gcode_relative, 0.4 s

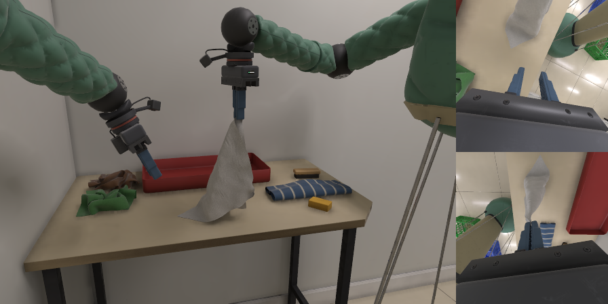R 544 151 283, 0 0 -100, 97 -22 0, 2. L 603 370 163, -20 -38 -91, -96 24 11, 32. Base. Camera -55 697 417, 73 -62 -28, -65 -76 0

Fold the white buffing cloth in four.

T1 G91 G1 X16.9 Y-4.8 Z-11.1 A-0.2 B0.1 C2.0 S0.0
